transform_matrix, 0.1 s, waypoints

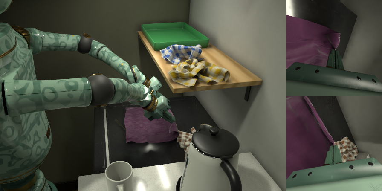R 644 56 77, 71 0 -70, 67 -30 68, 2. L 655 223 79, 70 -5 -71, 71 -5 70, 2. Base. Camera 348 -768 679, 18 86 -48, 98 -21 -1
right matrix: 0.213 0.668 0.713 0.644 0.954 -0.301 -0.003 0.056 0.213 0.680 -0.702 0.077; gripper: 0.002
left matrix: 0.072 0.713 0.697 0.655 0.997 -0.050 -0.052 0.223 -0.002 0.699 -0.715 0.079; gripper: 0.002
base: 0.000 0.000 0.000

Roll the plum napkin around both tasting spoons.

right matrix: 0.214 0.667 0.713 0.645 0.953 -0.302 -0.004 0.055 0.213 0.681 -0.701 0.077; gripper: 0.012
left matrix: 0.071 0.713 0.698 0.655 0.997 -0.050 -0.051 0.223 -0.001 0.700 -0.715 0.079; gripper: 0.009
